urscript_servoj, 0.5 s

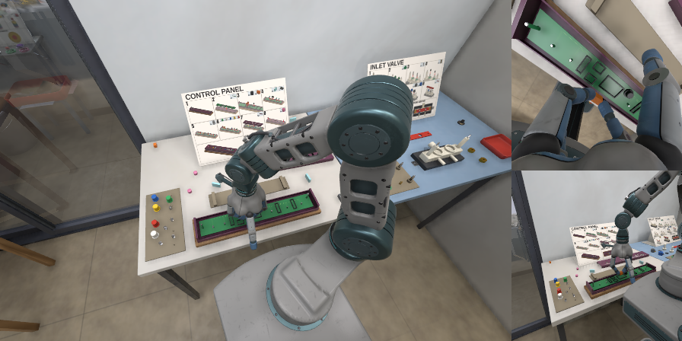R joints 74 -116 11 131 0 38 143, 324 30 91, 0 -1 -100, -20 -98 1, 14, tips 0 -16 158, 103 0 153, 0 17 158, -103 0 153. Torso joints 595. Base. Head -23 52. Camera 9 135 759, 56 -24 -79, -39 -92 0
servoj([1.2965, -2.0171, 0.1962, 2.2845, 0.0073, 0.6631, 2.4927])
rq_move(233)
set_thumb([0.000, -0.016, 0.158])
set_index([0.103, 0.000, 0.153])
set_middle([0.000, 0.017, 0.158])
set_ring([-0.103, 0.000, 0.153])
set_torso([0.595])
set_base([0.000, 0.000, 0.0000])
set_head([-0.3968, 0.9152])

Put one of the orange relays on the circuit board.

servoj([1.2537, -2.0097, 0.2916, 2.2477, -0.0065, 0.6013, 2.5668])
rq_move(255)
set_thumb([0.000, -0.011, 0.155])
set_middle([0.000, 0.009, 0.154])
set_head([-0.3947, 0.9152])
